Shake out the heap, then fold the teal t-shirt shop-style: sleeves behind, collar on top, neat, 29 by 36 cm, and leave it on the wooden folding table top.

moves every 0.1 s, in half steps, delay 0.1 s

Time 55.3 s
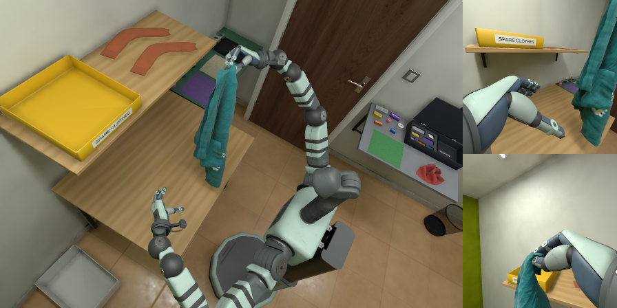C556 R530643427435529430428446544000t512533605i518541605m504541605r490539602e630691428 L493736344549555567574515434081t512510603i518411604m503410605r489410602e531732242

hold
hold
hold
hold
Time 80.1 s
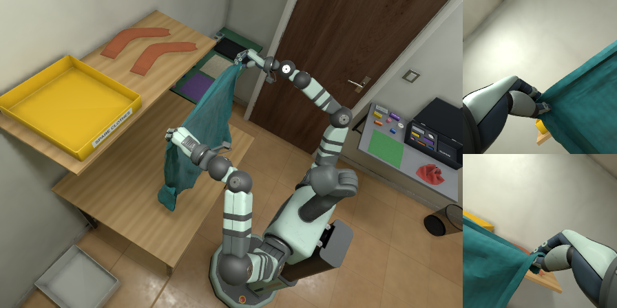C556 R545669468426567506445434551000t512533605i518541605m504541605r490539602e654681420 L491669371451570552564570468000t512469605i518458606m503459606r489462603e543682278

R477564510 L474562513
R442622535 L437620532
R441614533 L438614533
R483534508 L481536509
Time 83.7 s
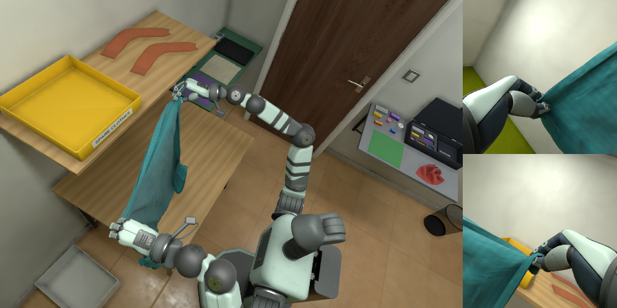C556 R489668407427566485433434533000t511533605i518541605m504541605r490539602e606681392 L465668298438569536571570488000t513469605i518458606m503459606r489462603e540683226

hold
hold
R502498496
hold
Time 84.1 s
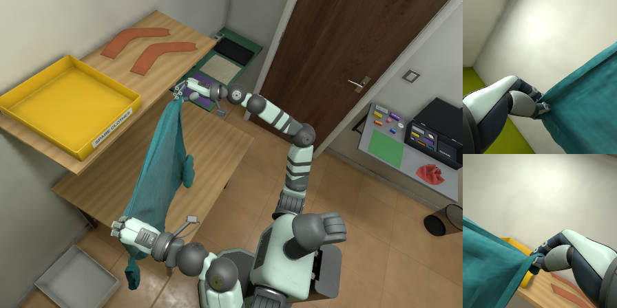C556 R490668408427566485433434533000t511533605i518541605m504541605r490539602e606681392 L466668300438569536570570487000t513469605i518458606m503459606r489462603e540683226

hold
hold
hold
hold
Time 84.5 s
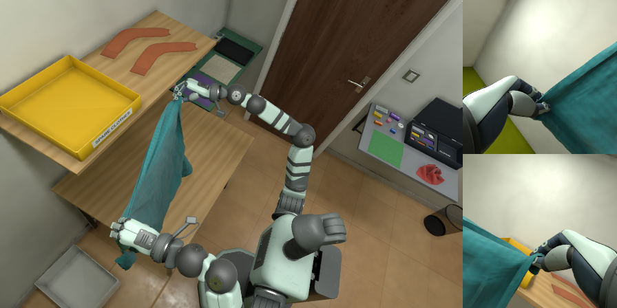C556 R489668407427566485433434533000t511533605i518541605m504541605r490539602e606681392 L465668299438569536570570487000t513469605i518458606m503459606r489462603e540683226

hold
hold
hold
hold
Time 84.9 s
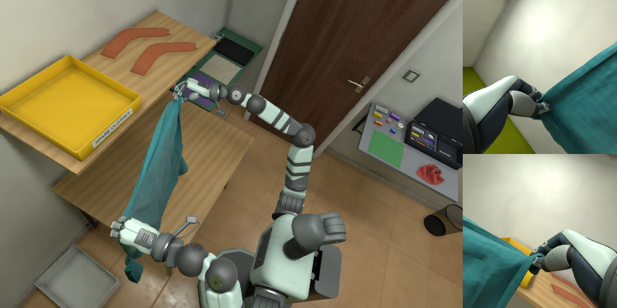C556 R489668408427566485433434533000t511533605i518541605m504541605r490539602e606681392 L465668299438569536570570487000t513469605i518458606m503459606r489462603e540683226

hold
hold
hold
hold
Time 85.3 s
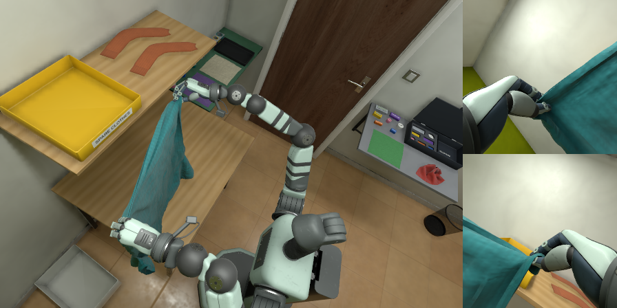C556 R489668407427566485433434533000t511533605i518541605m504541605r490539602e606681392 L465668299438569536570570487000t513469605i518458606m503459606r489462603e540683226

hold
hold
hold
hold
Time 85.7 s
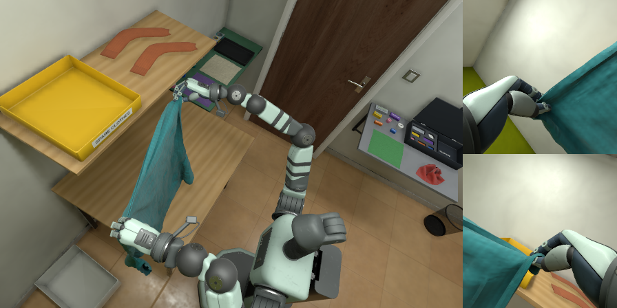C556 R489668407427566485433434533000t511533605i518541605m504541605r490539602e606681392 L465668299438569536570570487000t513469605i518458606m503459606r489462603e540683226

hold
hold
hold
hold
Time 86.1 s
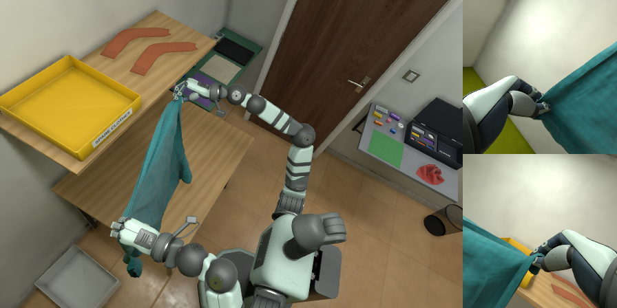C556 R489668407427566485433434533000t511533605i518541605m504541605r490539602e606681392 L465668299438569536570570487000t513469605i518458606m503459606r489462603e540683226

R504498496 L502498496
R509500483494500500500 L495500488
R516500464489502500500 L485502475499502501500
R521502440485504498500e518500502 L473502462498502504500
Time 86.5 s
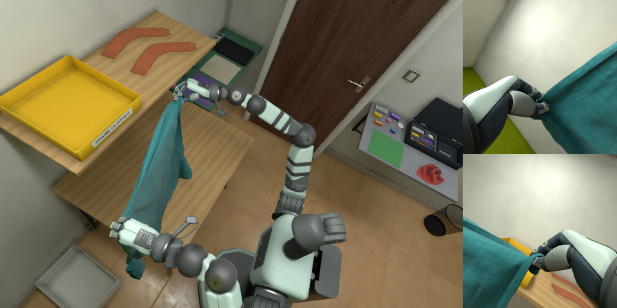C556 R490668406427566483433435535000t511533605i518541605m504541605r490539602e608680392 L464668298438570536570570487000t513469605i518458606m503459606r489462603e539684225

R526502422482504498500e518508513 L465502451498502504500
R529504413477504499500e513510517 L460504445498504504500
R529504416476504498500e510506510 L460506448496504504500
R528506419477502496500e506502503 L459506450496504504500
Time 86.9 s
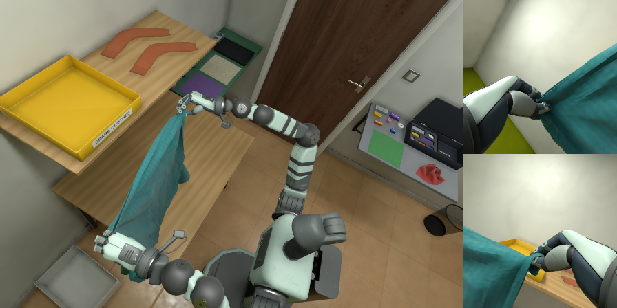C556 R494669392427564476434440545000t511533605i518541605m504541605r490539602e611682394 L457669290437568536568571485000t513469605i518458606m503459606r489462603e538687220

R527506420477502496500e501500499 L461504452498502504500
R528506419476504498500e500496494 L461506452498502504500
R530506418476504498500e496494490 L461504452497504506500
R529506416476504498500e490494490 L461504452
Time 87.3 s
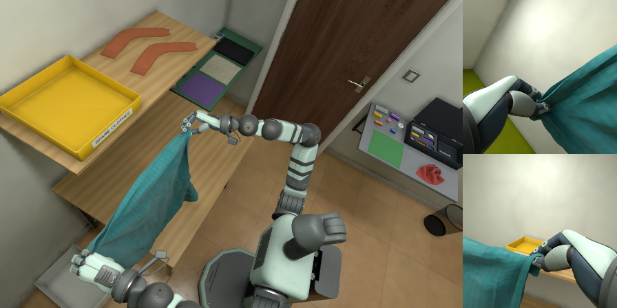C556 R499671374427560467434450556000t512533605i518541605m504541605r490539602e612682394 L448671280436568536566573482000t513469605i518458606m503459606r489462603e535692215

R527506418476502498500e482496492 L462504453498502504500
R526506419477498499500e475500496 L462506462496504504500
R523506422479492498500e469504502 L464506470494504505500
R521506420480488496500e463504501 L467504479494504505500
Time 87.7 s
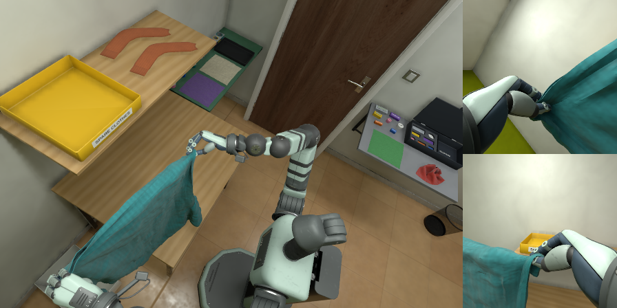C556 R504672356428555458434462564000t512533605i518541605m504541605r490539602e609681393 L439672270435567536564574478000t512469605i518458606m503459606r489462603e533696213

R521506420482486498500e460506501 L468506483494504505500
R521508420482484498500e463506499 L468506483493504507500
R520508419482484498500e471500492 L470506482493502507500
R520508419482486498500e476494486 L470504482494502505500
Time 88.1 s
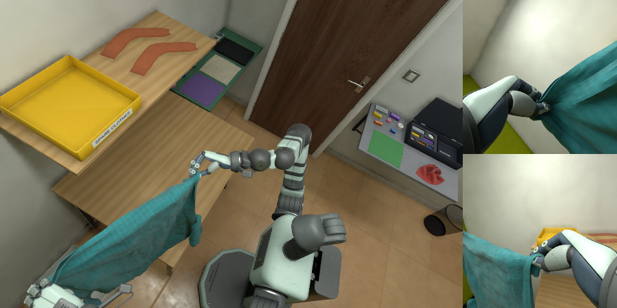C556 R508674338433549444427472562000t512533605i518541605m504541605r490539602e602682393 L431674265433566535560575473000t512469605i518458606m503459606r489462603e531697215

R521506417480486499500 L470506482494504505500
R520508419479484498500 L470504482494504505500
R519508420480484496500 L469506485494504505500
R517512424482484498500i496478488 L469510488494504505500
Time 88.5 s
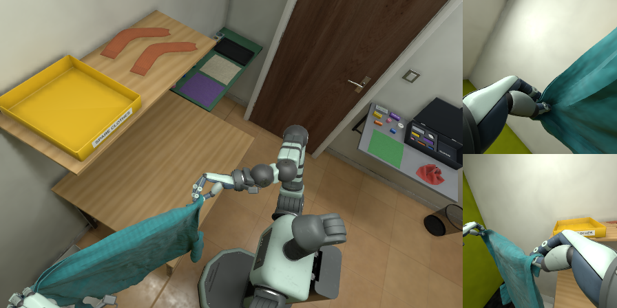C556 R512675320441541431420481557000t512533605i518541605m504541605r490539602e598680389 L424675261432565534556576468000t512469605i518458606m503459606r489462603e527698218

R517518430482486498500 L471520489494504505500
R515534445487488498500 L476532495493502504500
R511552459493490498500 L480548502492502500500
R508566473496492498500 L484566506492502497500
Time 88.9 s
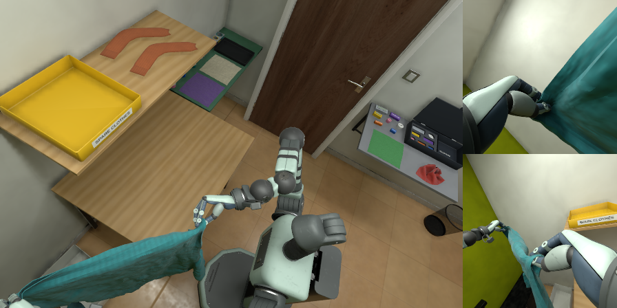C556 R514680304449534421414489551000t512533605i519541605m504541606r490539602e593679385 L417680259431564533553576462000t512469605i518458606m503459606r489462603e524700221

R505578485499494499500 L488576514492502497500
R503582489499494499500e463520507 L487582515494502497500
R500582489499494499500 L488582517494502497500
R500584489500494497500 L488584514493502495500
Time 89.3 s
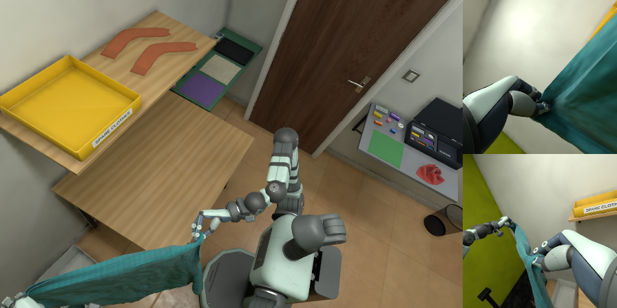C556 R514696299453533418412491547000t512533605i519541605m504541606r490539602e588682386 L413695260433568530554572457000t512469605i518458606m503459606r489462603e522706218

R500584489e471512492 L490584512493502495500
R503584489499496499500e467512487 L490582512493502495500
R503584489499496499500e458518487 L491582511493502495500
R500584489499496499500 L490582512493502495500
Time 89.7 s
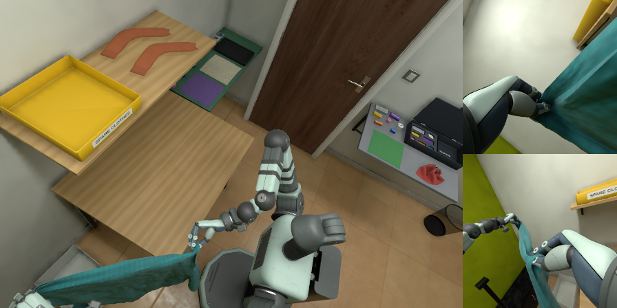C556 R513714296456533416410493544000t512533605i519541605m504542606r490539602e581685385 L410714263436572528556568453000t512469605i518458606m503459606r489462603e520712215

R500584489501496499500 L488584514493502495500
R500586489501496499500 L488584514493502495500e481534509
R500582489499496499500 L490582512495502494500e478538512
R502568490 L493566510496500496500
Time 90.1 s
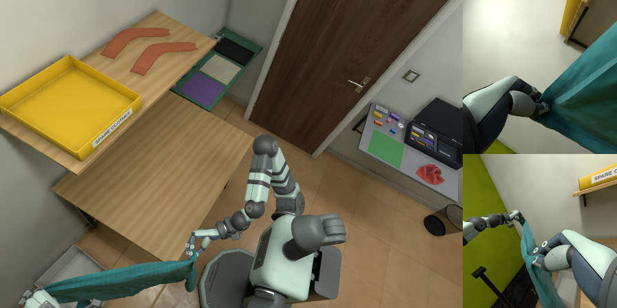C556 R512732294459534415409494542000t512533605i519541605m504542606r490539602e570689381 L407732265439575525558564449000t512469605i518458606m503459606r489462603e517718216

R503548494 L495546507496500498500
R506524497 L501522504
hold
hold
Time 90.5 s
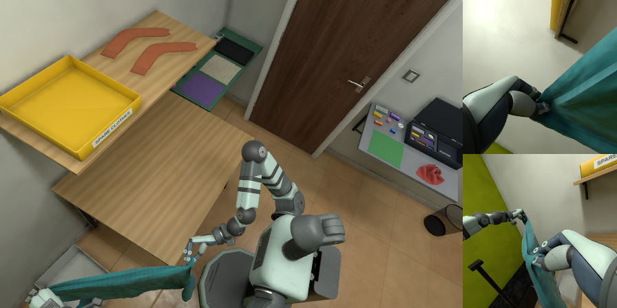C556 R511743292460533415409495541000t512534605i519541605m504542606r490539602e563695378 L406743266441578523559561446000t512469605i518458606m503459606r489462603e515722216

hold
hold
R501502501 L510500505
R500506503 L517502506
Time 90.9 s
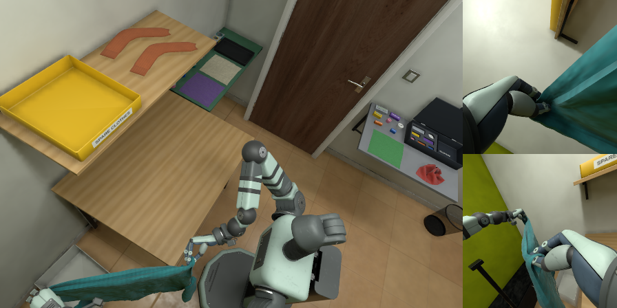C556 R512743292460533415409495541000t512534605i519541605m504542606r490539602e563695378 L406743266441578523559561446000t512469605i518458606m503459606r489462603e515723216

L517498503
hold
L506494503
R504498502
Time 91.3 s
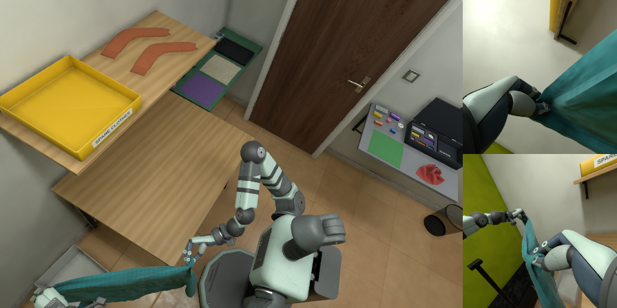C556 R511744292460533415409494541000t512534605i519541605m504542606r490539602e562696378 L408744267441577523559561447000t512469605i518458606m503459606r489462603e516723214

hold
R504502502 L503502500
R506512500e495520507 L503510500e495514507
R506522500e498534507 L504522502e495528507
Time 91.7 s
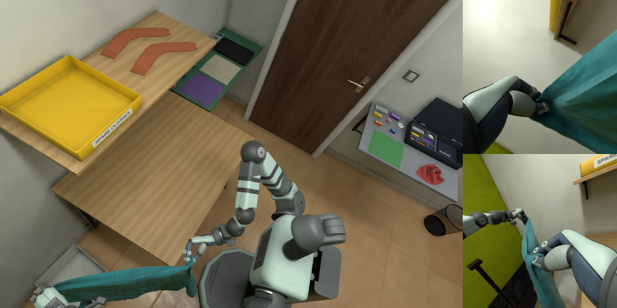C556 R511745292460533415409494541000t512534605i519541605m504542606r490539602e562696378 L408744267441577523559561447000t512469605i518458606m503459606r489462603e516723214

R504532502e500542506 L503532503e495538507
R504540502e498546504 L503540503e497542506
R504552502e494554503 L504550502e496548504
R506554500e493556504 L504550502e496552504
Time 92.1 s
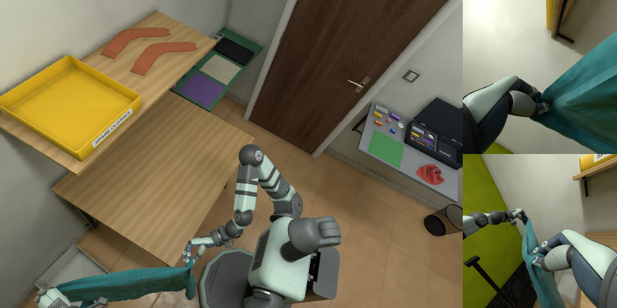C556 R511752292460533415409494541000t512534605i519541605m504542606r490539602e562704379 L408752267441577523559561447000t512469605i518458606m503459606r489462603e516730214

R506550500e496552504 L503548500e496550504
R506542500e498548504 L503544500e497548506
R506540503e500548506 L504540502e497546506
R506540503e500548506 L504540502e497546506
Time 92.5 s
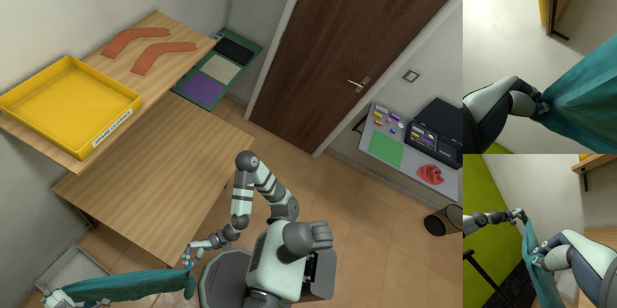C556 R511764292460534415409494541000t512534605i519541605m504542606r490539602e561717379 L408764267441577523559561447000t512469605i518458606m503459606r489462603e516742214

R506542500e498548504 L504542502e495546507
R506542500e498548504 L503542500e495546507
R506542500e498548504 L503540500e495546507
R504542502e500548506 L504540502e495546507
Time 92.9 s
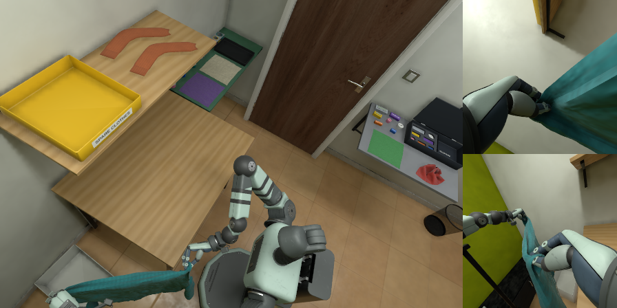C556 R511772292460534415409494541000t512534605i519541605m504542606r490539602e561724379 L408772267441577523559561447000t512469605i518458606m503459606r489462603e516749214

R504542502e498548504 L503542503e495546507
R504540502e498546504 L503540503e495544507
R506540500e498544504 L503538500e497544506
R506542500e498546504 L503540500e497546506
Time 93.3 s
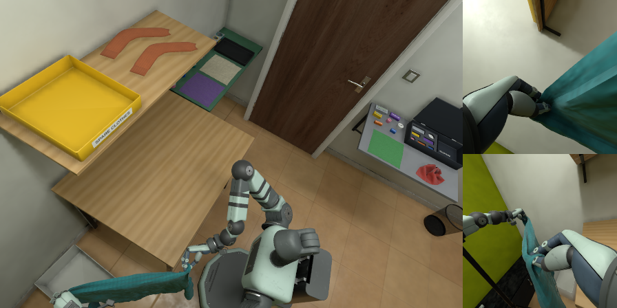C556 R511782292460533415409494541000t512534605i519541605m504542606r490539602e561733379 L408781267441577523559561447000t512469605i518458606m503459606r489462603e516759214

R506540500e500546506 L503540500e497544506
R504538502e501546504 L504540502e497544506
R504532502e505542506 L503532503e497542506
R504524502e505534506 L504522502e495534507
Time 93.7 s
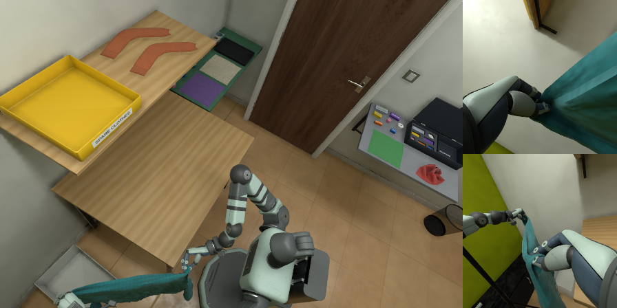C556 R511791292460534415409494541000t512534605i519541605m504542606r490539602e561742379 L408790267441577523559561447000t512469605i518458606m503459606r489462603e516768214

R506512500e501522504 L504510502e497520506
Re498508504
hold
hold
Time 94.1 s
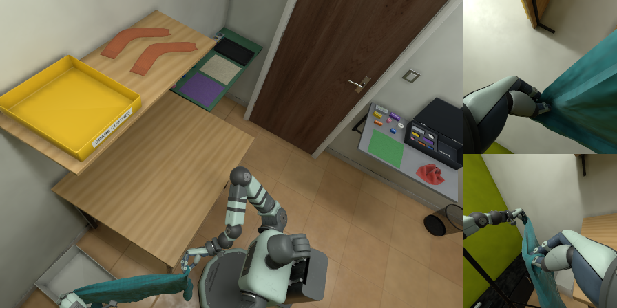C556 R511794292460533415409494541000t512534605i519541605m504542606r490539602e562746379 L408793267441577523559561447000t512469605i518458606m503459606r489462603e516772214

hold
R504500502
B501500500
B508499500
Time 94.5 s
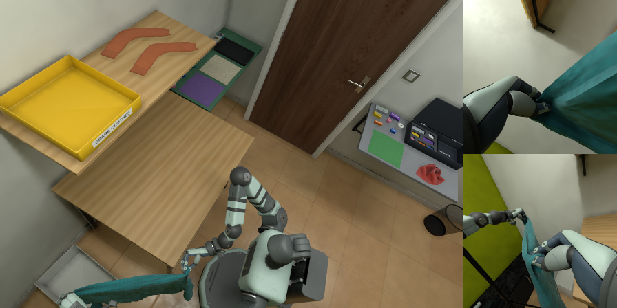C556 R511794292460533415409494541000t512534605i519541605m504542606r490539602e562746379 L408794267441577523559561447000t512469605i518458606m503459606r489462603e516772214

B520497500
B533494500
B542493500
B545492500
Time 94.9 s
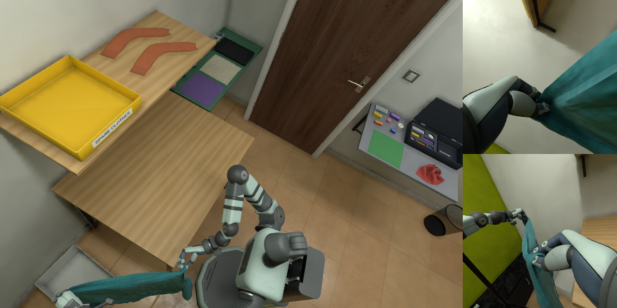C556 R506794295460534415409494541000t512534605i519541605m504542606r490539602e555747383 L403793270441577524559561447000t512469605i518458606m503459606r489462603e509773219

B543493500
L507494496 B536494500
B525496500
B511498500
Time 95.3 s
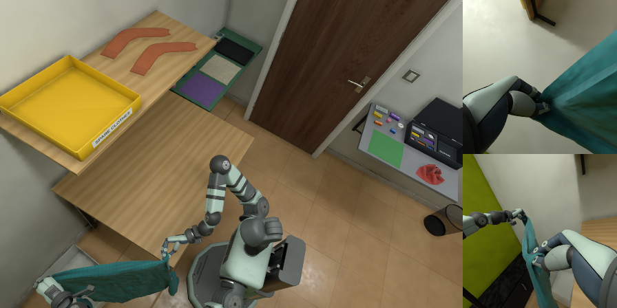C556 R488795305460533415409495541000t512534605i519541605m504542606r490539602e539746391 L385794280441578523559561447000t512469605i518458606m503459606r489462603e493772227

B501500495
B498500485
B499500472
B501500460
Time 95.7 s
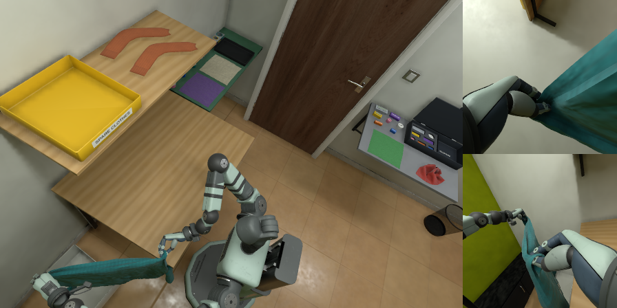C556 R487794307458534416410494542000t512534605i519541605m504542606r490539602e539746393 L383793284441577525558561446000t512469605i518458606m503459606r489462603e490772229

B502499449
B502499441
B501499433
B501500427
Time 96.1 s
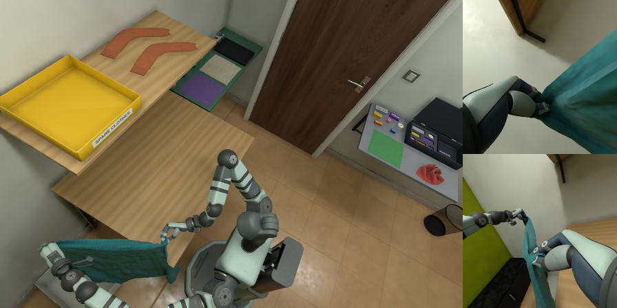C556 R486795322447534422417495555000t512534605i519541605m504542606r490539602e551747400 L381794314446578532550561438000t512469605i518458606m503459606r489462603e479773245

B501499423
B501499421
B501499422
B501499423
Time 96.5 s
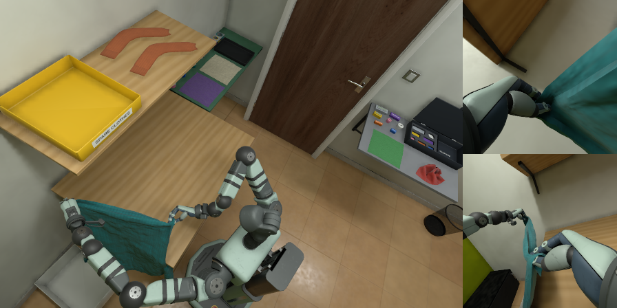C556 R492794344431534436431494572000t512534605i519541605m504541605r490539602e572746406 L387794360454577544535561429000t512469605i518458606m503459606r489462603e467772271

B501499427
B501499433
B501500441
B501500449
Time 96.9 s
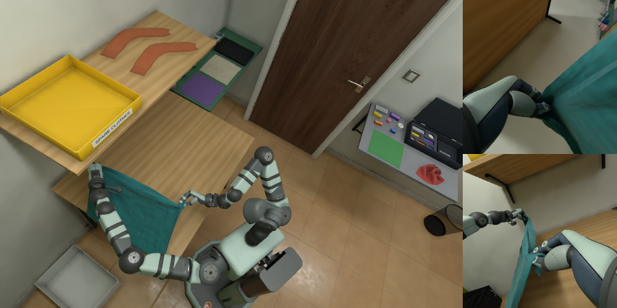C556 R502794365419533452448494585000t512533605i519541605m504541605r490539602e593746408 L403794403465577552518561423000t512469605i518458605m503459606r489462603e462772298

B500500460
B500499472
B500500484
hold
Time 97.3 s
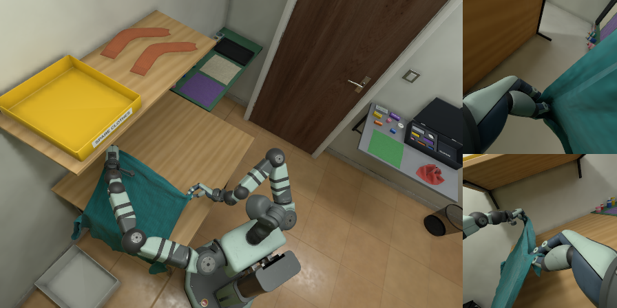C556 R509794375413533463459494591000t512533605i519541605m504541605r490539602e605746406 L416794425472578556509561421000t512469605i518458605m503459606r489462603e461772314

hold
hold
hold
hold
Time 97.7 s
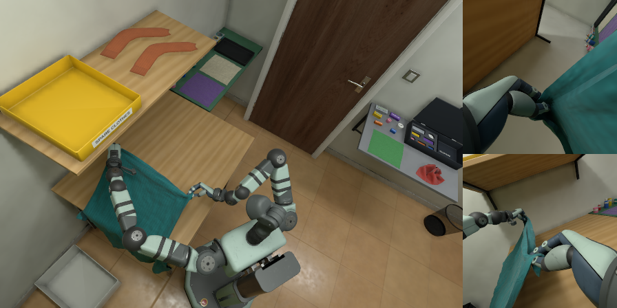C556 R510794376413534464460494591000t512533605i519541605m504541605r490539602e606746406 L417794426472577557508561421000t512469605i518458605m503459606r489462603e461773315

hold
hold
hold
hold
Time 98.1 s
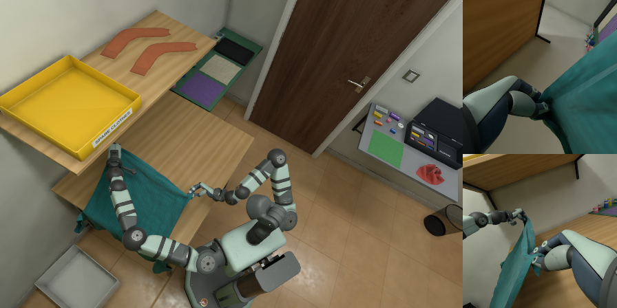C556 R510794376413533464460494591000t512533605i519541605m504541605r490539602e606746406 L417794427472577557508561421000t512469605i518458605m503459606r489462603e461772315

hold
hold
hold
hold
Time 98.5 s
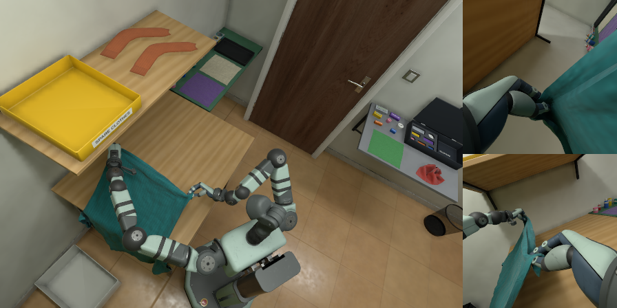C556 R510794376413533464460494591000t512533605i519541605m504541605r490539602e606746406 L417794427472577557508561421000t512469605i518458605m503459606r489462603e461772315

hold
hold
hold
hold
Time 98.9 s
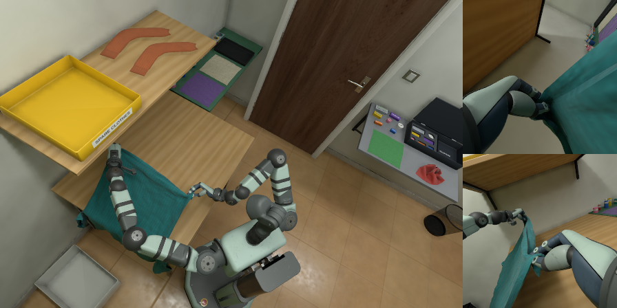C556 R510794376413533464460494591000t512533605i519541605m504541605r490539602e606746406 L417794427472577557508561421000t512469605i518458605m503459606r489462603e461772315

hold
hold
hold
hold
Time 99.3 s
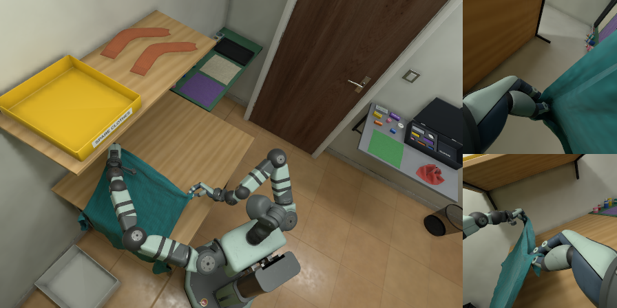C556 R510794376413533464460494591000t512533605i519541605m504541605r490539602e606746406 L417794427472577557508561421000t512469605i518458605m503459606r489462603e461772315

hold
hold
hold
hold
